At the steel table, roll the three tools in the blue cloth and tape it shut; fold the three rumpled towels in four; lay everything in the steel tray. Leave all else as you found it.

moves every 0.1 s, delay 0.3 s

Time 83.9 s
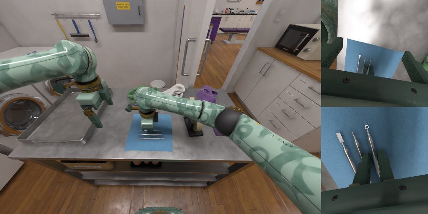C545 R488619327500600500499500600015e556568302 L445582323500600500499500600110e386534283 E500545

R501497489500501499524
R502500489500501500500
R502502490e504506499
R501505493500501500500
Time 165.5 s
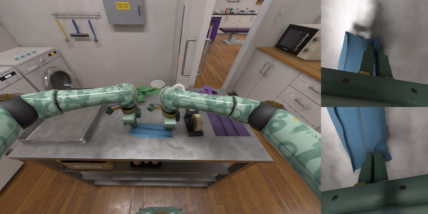C545 R511618329500600505500495600003e580562302 L466618333500600501499499600006e405552297 E500545

hold
hold
hold
hold
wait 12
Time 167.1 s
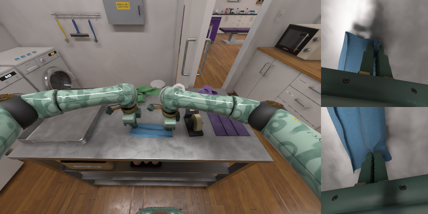C545 R511618329500600505500495600003e580562302 L466618333500600501499499600006e405552297 E500545

hold
hold
hold
hold
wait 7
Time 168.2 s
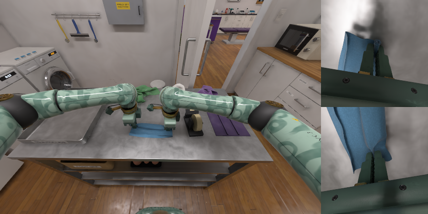C545 R511618329500600505500495600003e580562302 L466618333500600501499499600006e405552297 E500545

hold
hold
hold
hold
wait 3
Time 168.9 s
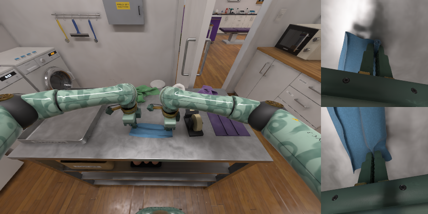C545 R511618329500600505500495600003e580562302 L466618333500600501499499600006e405552297 E500545

hold
hold
hold
hold
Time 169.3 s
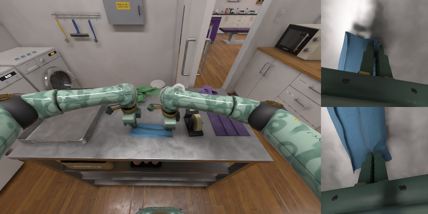C545 R511618329500600505500495600003e580562302 L466618333500600501499499600006e405552297 E500545

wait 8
R500500500500500499497 L499502500500500500497
hold
hold
hold
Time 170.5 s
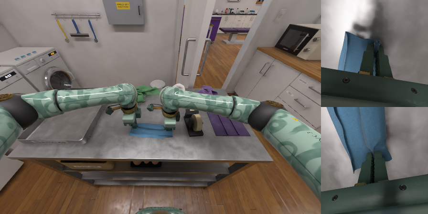C545 R511618329500600505500495600003e580562302 L466618333500600501499499600005e405552297 E500545

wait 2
L500501499499499500500
R500498500499500500500 L500499499
R500496500497501500500 L500497499498500500500
R500494501496501501500 L500495499497500500500
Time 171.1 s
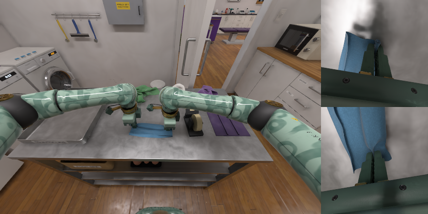C545 R511618329501600505500495600003e579561302 L466618333500600501499499600004e405552297 E500545

R500493501495500501500 L500492499496500500500
R500492501494500500500 L500491499495500500500
R499492501493500500500 L500492499494500500500
R500492500493500500500 L500493499494500501500
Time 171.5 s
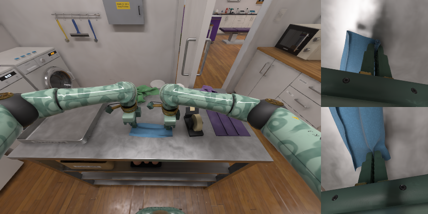C545 R511616329500600500501500600003e579560303 L467617333500600497498503600004e406551297 E500545

R500492500492500500500 L500493498493500501500
R500493500492500500500 L501493498492500500500
R500494500492500500500 L500494498492500500500
R500494500492500499500 L500494498492500500500
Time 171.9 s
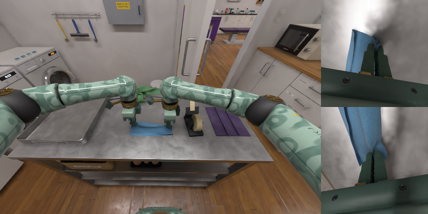C545 R511613330500599489501511599003e577558304 L467613333500599488499512599004e408549298 E500545

R500493499491500499500 L500494498491500500500
R500493499491500500500 L500494498491500500500
R500493500491500500500 L500494499491500500500
R500493500492500500500 L500494499491500500500
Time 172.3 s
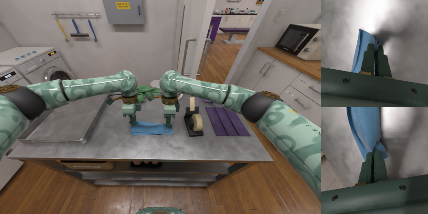C545 R511611330500597477501523597003e573555305 L467611332500597476499524597004e411547300 E500545

R500494500493501500500 L500495498493500500500
R500495499494500500500 L501495498494500500500
R500496499495500500500 L500496499495500500500
R500497500497500500500 L500498499497500500500
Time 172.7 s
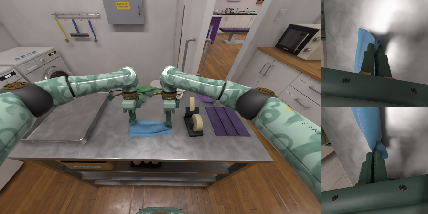C545 R511608330500593464501536593003e569553306 L467608332500593463499537593004e416546302 E500545

L500499499
hold
hold
hold
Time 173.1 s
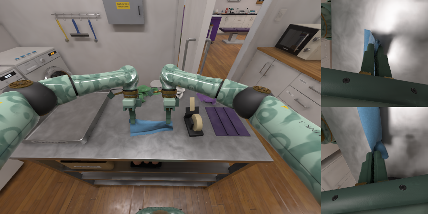C545 R511607330500591458501542591003e566552306 L467607331501590457499543590004e418546303 E500545

hold
hold
R500499500 L500498500501500500500
R500498501502500500500 L500498501502500500500
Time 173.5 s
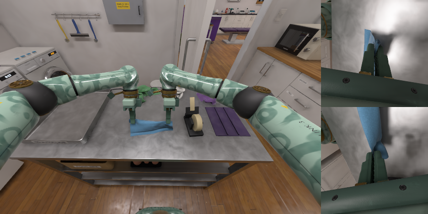C545 R511607330500591458501542591003e566552306 L467607331501590457499543590004e418546303 E500545

R500496502505500500500 L500496502505500500500
R500495503507500500500 L500495503507500500500
R500495505508500500500 L500494504508500500500
R501495506509500500500 L500494505509500500500
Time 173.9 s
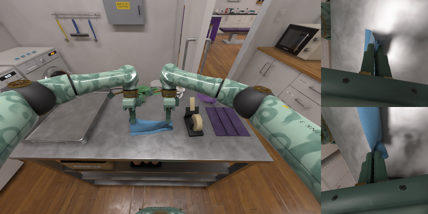C545 R511606330500592461501539592003e567552306 L467607332501591460499540591004e418545303 E500545

R500494506509500500500 L500493506510500500500
R500494506509500500500 L500492505510500500500
R500494507510500500500 L500492505510500500500
R500494507510500500500 L500493505510500500500
